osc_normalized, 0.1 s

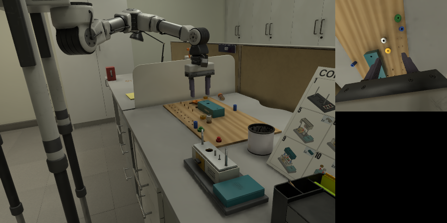R 677 -36 132, 0 -1 -100, -100 0 0, 56. Base. Camera 263 -887 382, 28 90 -32, 94 -32 -7

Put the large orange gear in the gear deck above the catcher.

[0.062, 0.154, -0.006, 0.000, 0.000, 0.000, -0.03, 0.000, 0.000, 0.000]
